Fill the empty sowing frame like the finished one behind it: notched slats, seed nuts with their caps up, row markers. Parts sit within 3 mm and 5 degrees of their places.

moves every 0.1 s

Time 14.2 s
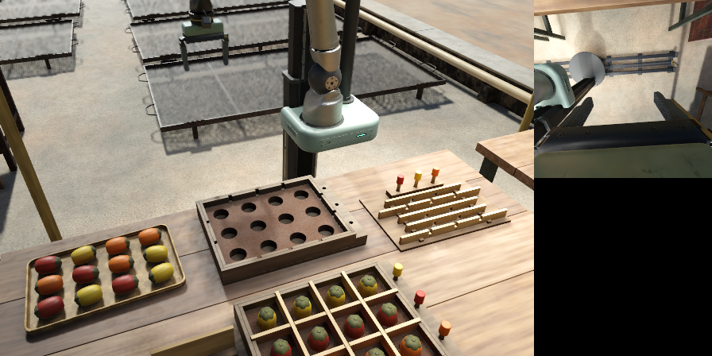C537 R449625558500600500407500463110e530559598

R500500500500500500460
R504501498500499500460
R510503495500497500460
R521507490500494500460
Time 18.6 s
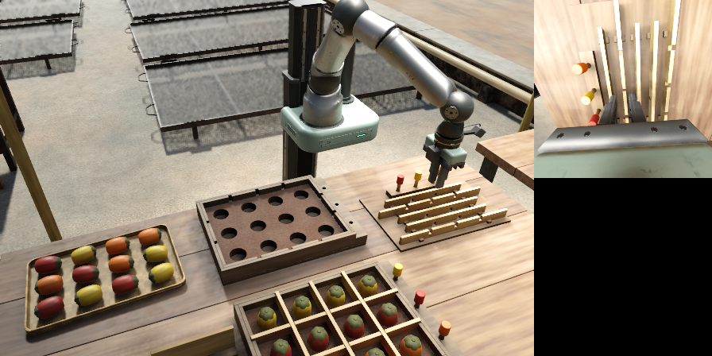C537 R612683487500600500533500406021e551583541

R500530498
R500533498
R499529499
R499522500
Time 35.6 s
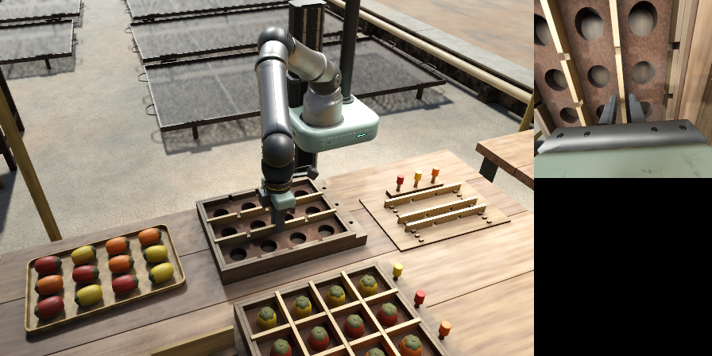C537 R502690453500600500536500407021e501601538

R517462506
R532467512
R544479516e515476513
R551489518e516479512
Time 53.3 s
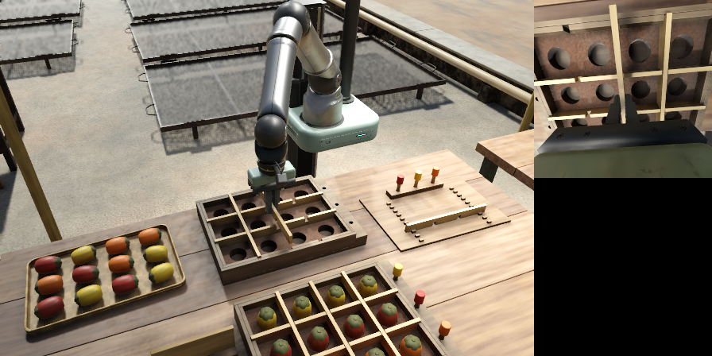C537 R499685462501600497407500464007e512587544

R500504500
R500504500
R500504500
R500505500
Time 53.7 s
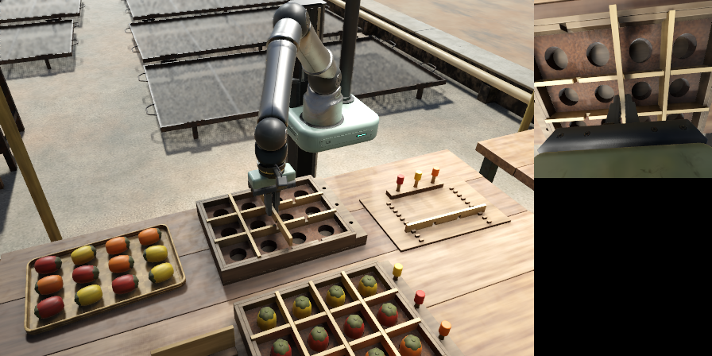C537 R499687462501600497407500464007e512588544

R500505501
R500505501
R500505500
R500506500
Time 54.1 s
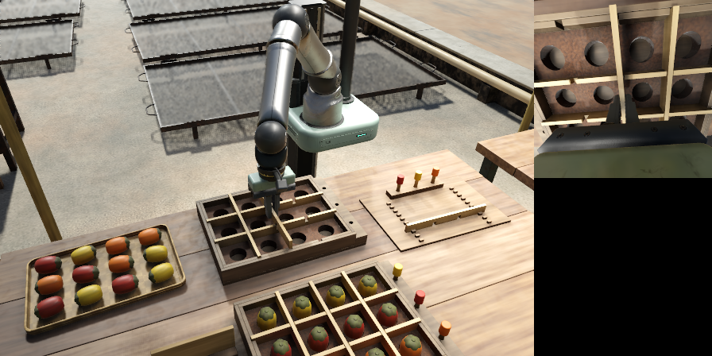C537 R499690462501600497407500464007e512589543

R500505500
R500504500501500500500
R500504500
R500505500501500501500
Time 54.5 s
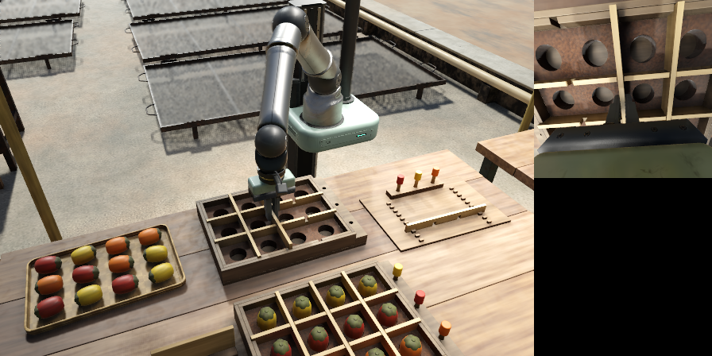C537 R499692462501600498407500464007e511590542

R500504500502500501500
R500504499
R500503500501500500514
hold
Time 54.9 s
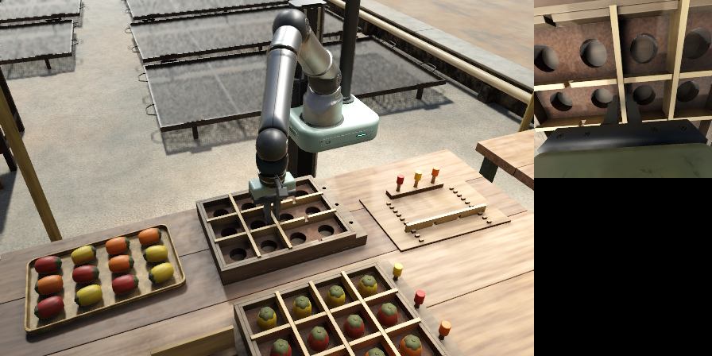C537 R499693462500600500407500464012e512591541

R500501500
hold
hold
hold
R500493500
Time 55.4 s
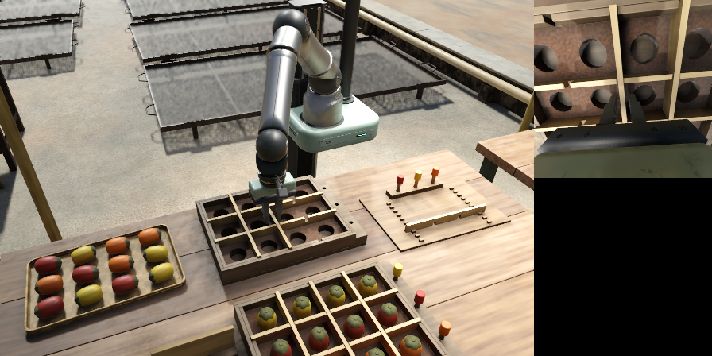C537 R499693462500600500407500464021e512591540

R500483500
R502470500500497500500e501490510
R507460500500493500500e503487513
R517457501500488500500
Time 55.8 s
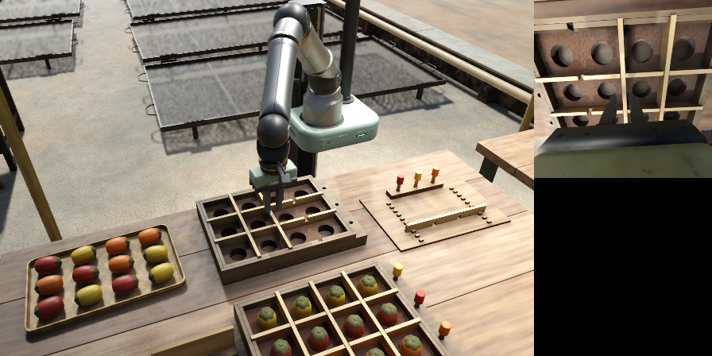C537 R500681462500600500408500460021e513587545

R530460501500484500500
R541471502500482500500
R548482502501482500500
R552491502501482500500
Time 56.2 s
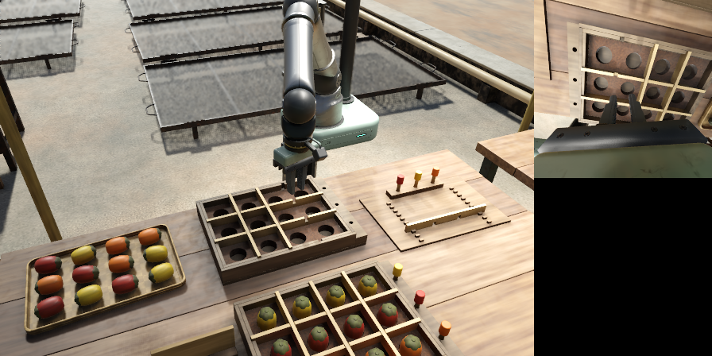C537 R517668463500600500422500437021e519581549

R553497502500482500500
R553500503500482500500
R553500502500482500500
R553500502500483500500
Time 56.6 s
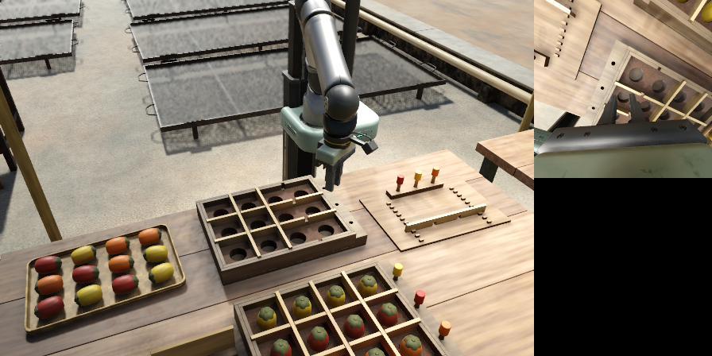C537 R540667464499600500442500418021e527579549

R553500502500483500500e512501494
R553500502500482500500
R553501502500482499500
R554500502500482499500
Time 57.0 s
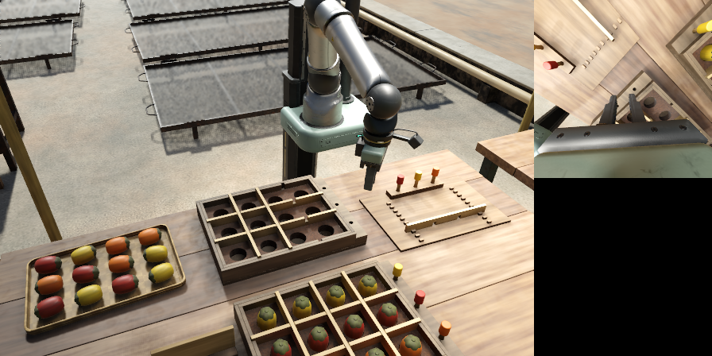C537 R564667466500600500466500406021e533579546

R553500502500482500500
R552500503500483500500
R553500503500483500500
R553501502500482500500
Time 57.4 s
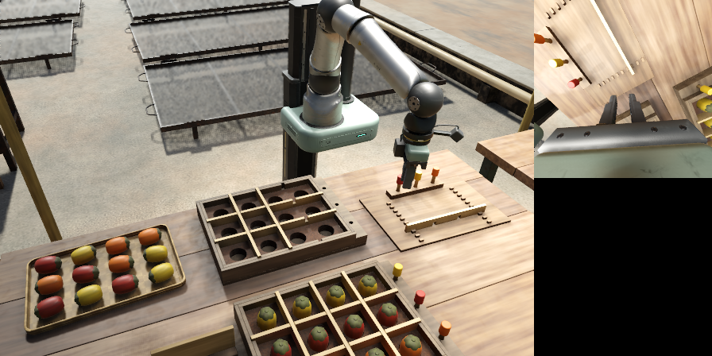C537 R587667467499600500492500400021e542582542

R553503502500482500500
R552508502500482499500
R549515502500483499500
R539525501500484500500
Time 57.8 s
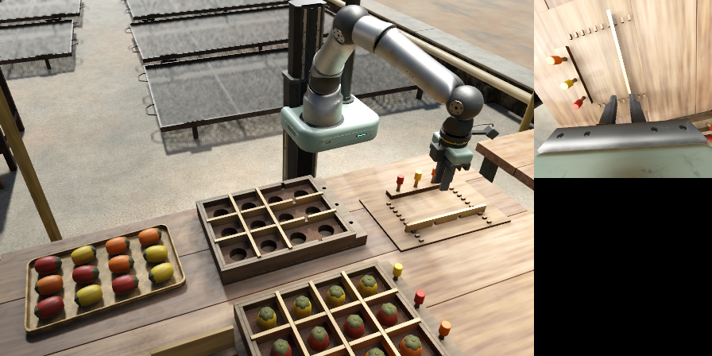C537 R609671469500600500520500402021e553589535

R528530501500486500500
R515527501500491500500e506515488
R506519500e500509493
R501509500
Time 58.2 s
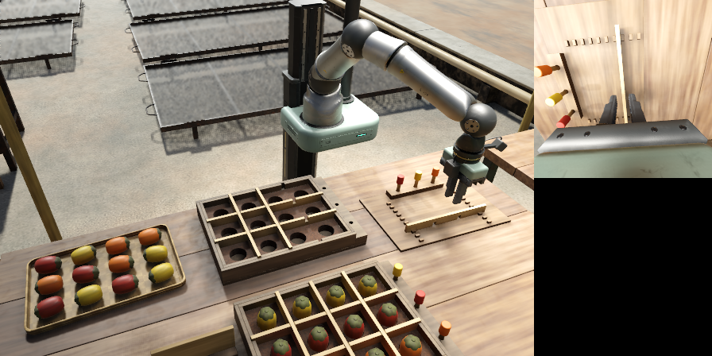C537 R618682469499600500533500406021e557596530

R500503500
hold
hold
R500508500
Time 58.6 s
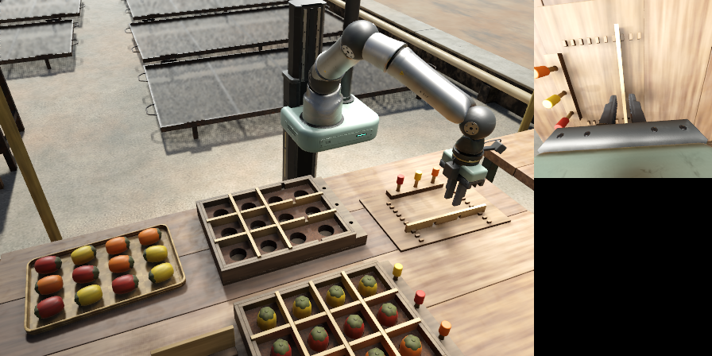C537 R618683469500600500533500406021e557596530

R500519500
R500530500
R500534500
R500528500
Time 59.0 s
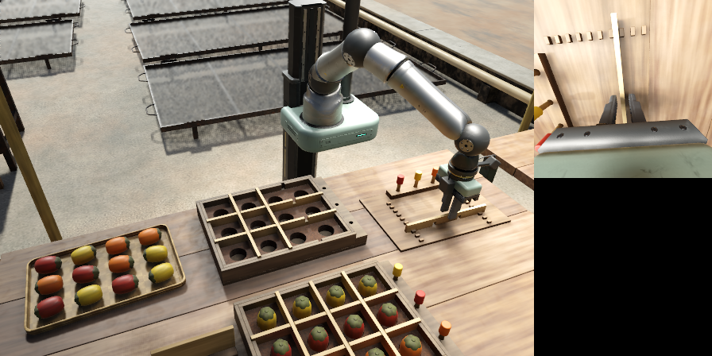C537 R618696469499600500533500406021e558600527

R500518501
R500508500
R500503500
hold
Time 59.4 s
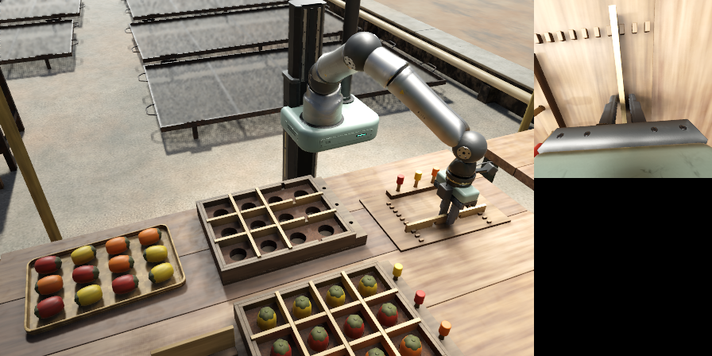C537 R618699469500600500533500406021e559602526

R500500500500500499479
hold
hold
hold
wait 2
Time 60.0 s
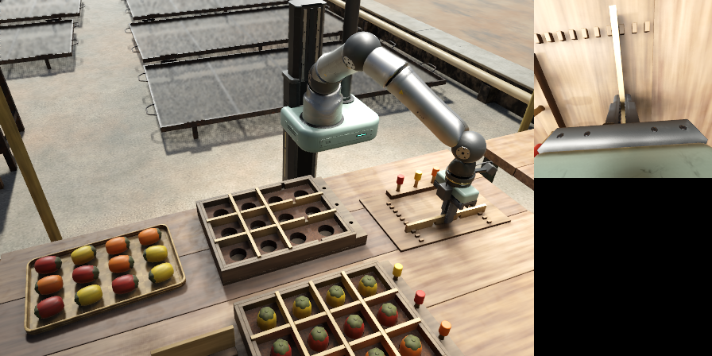C537 R618699469500600500533500406007e558602526

R500493500
R499484500
R493472500500501500500
R486465500500504500500
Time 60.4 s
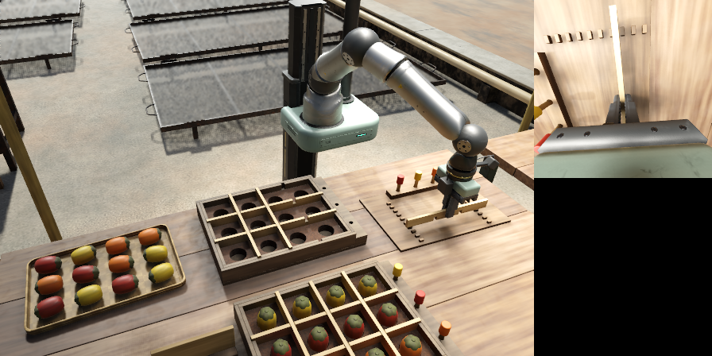C537 R617694469500600500533500406007e557599528

R474470501500510500500
R465482501500515500500
R461490500500518500500
R461494501500519500500
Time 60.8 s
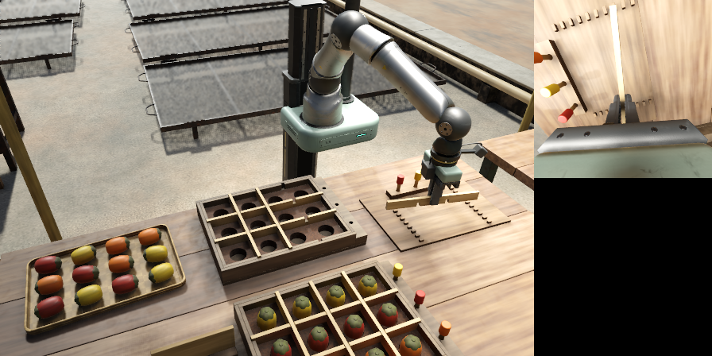C537 R605684469501600499516499401007e549590534

R461497501500519500500e480489511
R459498500500518500500
R459498500500518500500
R460498501500519500500
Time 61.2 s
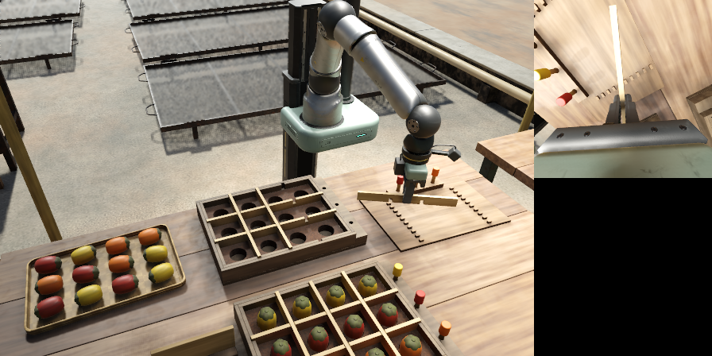C537 R585682469501600499484499401007e541585539

R460498501500519499500
R460499501500518499500
R460498501500518500500
R460499500500518500500
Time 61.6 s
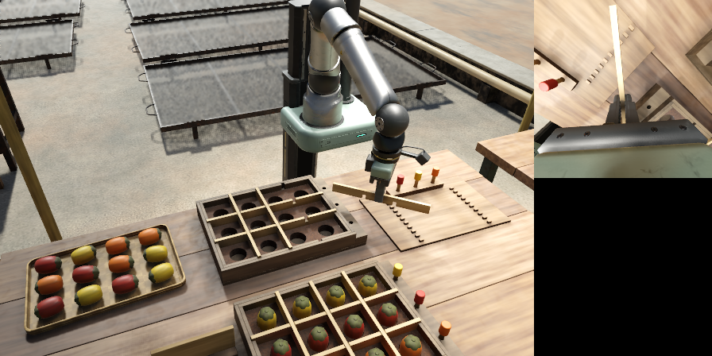C537 R567681469501600498457499410007e535581544

R460498500500518500500
R460498501500519500500
R461498501500519500500
R460499501499518500500
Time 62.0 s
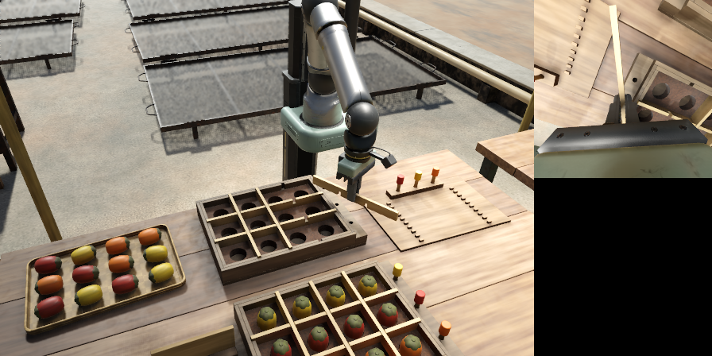C537 R550680469501600498433499426007e530579548

R460499500499518500500
R460499500500519500500
R460499500500519499500
R460500501500518499500
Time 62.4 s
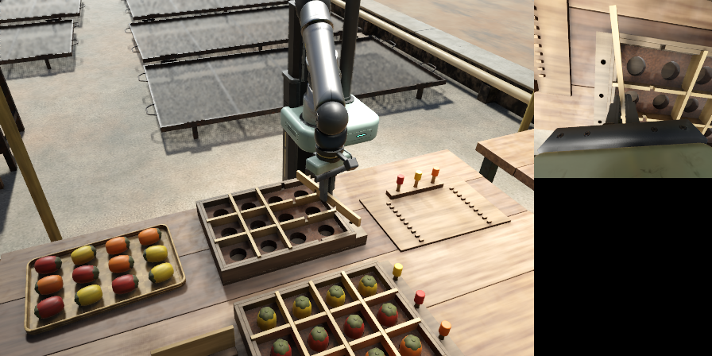C537 R534680469501600497417499445007e526578550

R460501501500515500500e485502503
R464504501500512500500
R477510500500507500500
R492513500
